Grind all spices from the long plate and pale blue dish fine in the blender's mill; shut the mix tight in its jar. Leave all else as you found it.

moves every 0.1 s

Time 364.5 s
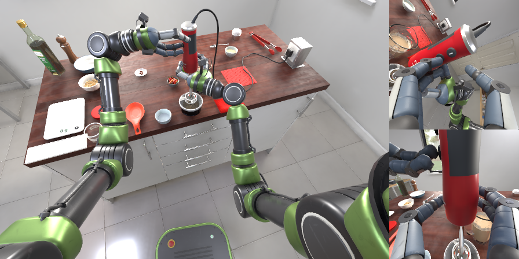C556 R490608399457499590590497543050t500476643i512544647m488543647e544654285 L486585390588532536546422457040t500529646i512471646m488472647e435629306 E491556

hold
hold
hold
hold
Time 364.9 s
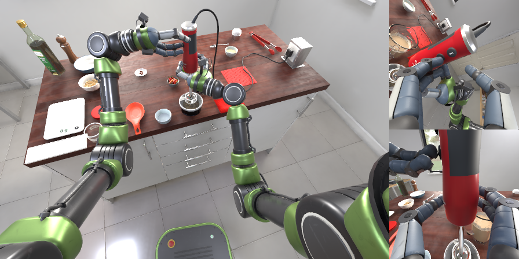C556 R490608399457499590590497543050t500476643i512544647m488543647e544654285 L486585390588532536546422457040t500529646i512472646m488472647e435629306 E491556

hold
hold
hold
hold
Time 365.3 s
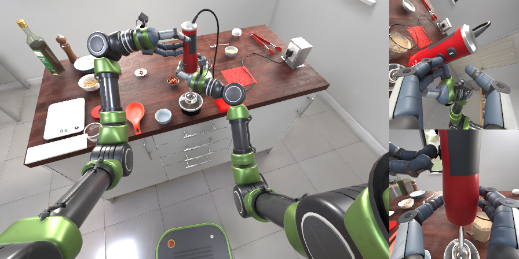C556 R490608399457499590590497543050t500476643i512544647m488543647e544654285 L486585390588532536546422457040t500529646i512472646m488472647e435629306 E491556

Li500500502
hold
hold
hold
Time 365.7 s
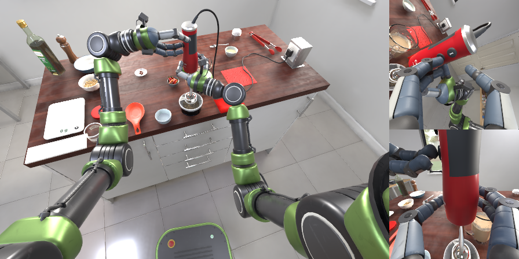C556 R490608399457499590590497543050t500476643i512544647m488543647e544654285 L486585390588532536546422457040t500529646i512473647m488472647e435629306 E491556

hold
hold
Li500500501
hold
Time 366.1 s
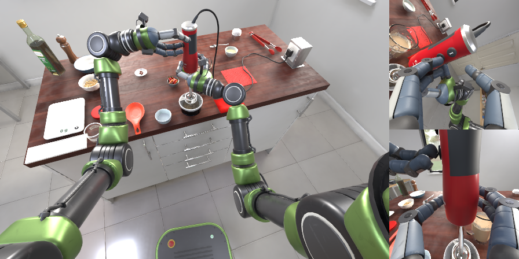C556 R490608399457499590590497543050t500476643i512545647m488543647e544654285 L486585390588532536546422457040t500529646i512472647m488472647e435629306 E491556

hold
hold
hold
Li500499500
